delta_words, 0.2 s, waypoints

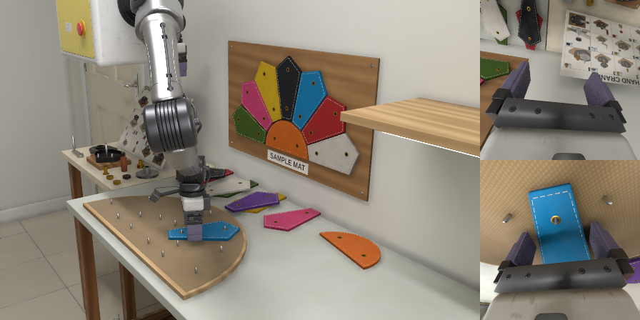R -130 606 1264, 0 100 0, -18 0 98, 94. L -241 262 1855, 0 100 0, -59 0 81, 94. Base. Camera 639, 0 31 95, 100 0 0

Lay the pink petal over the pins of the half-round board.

R right 10 up 20 tipaway 0 L near 1 B500500500
